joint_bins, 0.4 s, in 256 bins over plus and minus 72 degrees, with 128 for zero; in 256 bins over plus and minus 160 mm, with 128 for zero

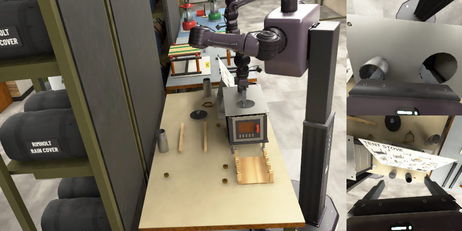R joints 131 49 -133 101 -75 23 87, 491 -301 390, 0 0 -100, 74 -67 0, 110. L joints 98 11 -115 124 -66 -6 50, 282 19 238, 0 0 -100, -50 87 0, 84. Torso joints 842. Base. Camera -421 1506 1061, 55 -68 -48, -81 -57 -14

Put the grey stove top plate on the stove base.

128 128 128 128 128 128 128 255 126 127 126 126 129 126 127 174 128 128 128 128
